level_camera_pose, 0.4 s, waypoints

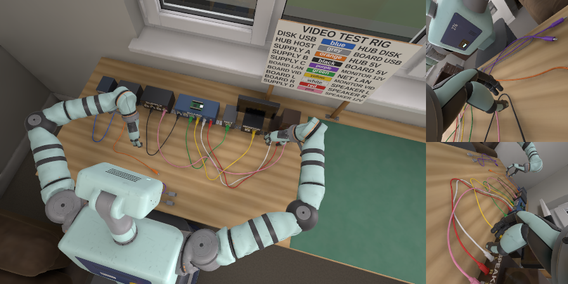R 238 928 371, 2 100 6, -97 0 26, 20, tips 13 23 104, 20 56 105, 6 56 106. L -330 956 401, 2 100 2, -23 -2 97, 20, tips 13 -23 105, 20 -56 105, 5 -56 105. Base. Camera 1792, -1 93 38, 100 1 0
R560732343502600506403500526020t500500500i500500500m500500500 L417739350502600502477498597020t500500500i500500500m500500500 B500500500

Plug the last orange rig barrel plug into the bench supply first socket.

Rt500499500m500501500 L428741328501600500537500593021i500499500m500499500
